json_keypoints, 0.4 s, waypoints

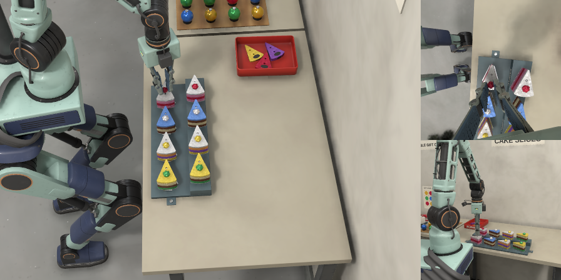R 331 -60 83, 0 1 -100, 98 20 0, 15. Base. Camera 248 -1153 1365, 11 56 -82, 98 -21 -2
{"arm": {"points": [330.7, -60.8, 202.9, 313.8, -63.7, 82.8, 348.3, -56.6, 82.9]}, "base": [0.0, 0.0, 0.000]}

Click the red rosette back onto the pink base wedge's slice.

{"arm": {"points": [331.2, -59.2, 199.3, 321.9, -61.0, 79.3, 341.5, -56.9, 79.3]}, "base": [-0.1, 0.0, 0.000]}
